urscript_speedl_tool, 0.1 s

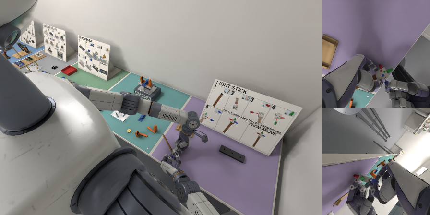R 23 741 307, 20 26 94, -92 37 10, 0, tips 17 34 106, 19 55 108, 6 45 63, -10 43 56, -22 42 51. L 40 774 325, -71 46 -54, -40 -89 -23, 16, tips 15 -24 124, 15 -65 126, 7 -45 65, -10 -42 58, -21 -41 53. Base. Camera 810, -4 76 65, 100 5 0

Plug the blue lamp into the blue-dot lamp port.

speedl(in_tool([0.025, -0.006, 0.020, 0.00, 0.00, 0.00]), a=5) # right
rq_move(255) # right
set_thumb([0.000, 0.000, 0.000]) # right
set_index([0.000, 0.000, 0.000]) # right
set_middle([0.000, 0.000, 0.000]) # right
set_ring([0.000, 0.000, 0.000]) # right
set_little([0.000, 0.000, 0.000]) # right
speedl(in_tool([0.000, 0.000, 0.000, 0.00, 0.00, 0.00]), a=5) # left
rq_move(254) # left
set_thumb([0.000, 0.000, 0.000]) # left
set_index([0.000, 0.000, 0.000]) # left
set_middle([0.000, 0.000, 0.000]) # left
set_ring([0.000, 0.000, 0.000]) # left
set_little([0.000, 0.000, 0.000]) # left
set_base([0.000, 0.000, 0.00])
